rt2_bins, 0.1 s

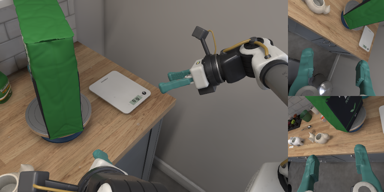R 423 -119 375, 75 36 -56, 24 -93 -28, 60. L 386 175 374, 60 -23 -76, 17 -90 41, 72. Camera 227 297 760, 38 -61 -70, -79 -61 10

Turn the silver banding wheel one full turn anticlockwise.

0 140 137 118 124 117 134 88 128 128 128 128 128 128 0
